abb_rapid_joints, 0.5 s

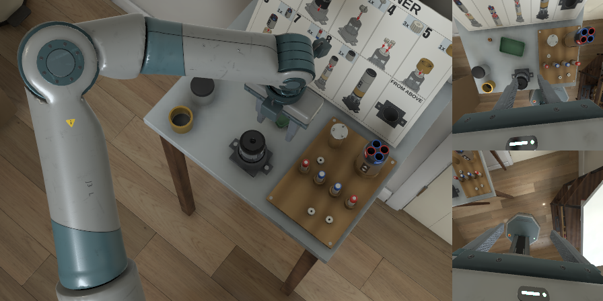R joints 126 20 -80 109 -50 98 -85, 398 -20 330, 0 0 -100, 0 -100 0, 128. L joints -21 128 15 110 120 -70 50, 500 459 155, 0 1 -100, 40 -92 -1, 54. Torso joints 619. Camera 202 125 1253, 16 29 -94, 87 -50 -1
T_ROB_R: MoveAbsJ [126.1,19.7,-80.1,109.3,-50.3,97.7,-84.6], vmax, fine, tool0;
T_ROB_R: g_MoveTo 128.0;
T_ROB_L: MoveAbsJ [-21.1,127.6,15.0,109.8,120.5,-70.3,50.1], vmax, fine, tool0;
T_ROB_L: g_MoveTo 53.9;
Set_torso [618.5];

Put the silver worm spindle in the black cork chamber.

T_ROB_R: MoveAbsJ [126.2,19.6,-80.0,109.3,-50.2,97.7,-84.5], vmax, fine, tool0;
T_ROB_L: MoveAbsJ [-39.1,137.3,29.0,91.6,126.1,-71.6,43.7], vmax, fine, tool0;
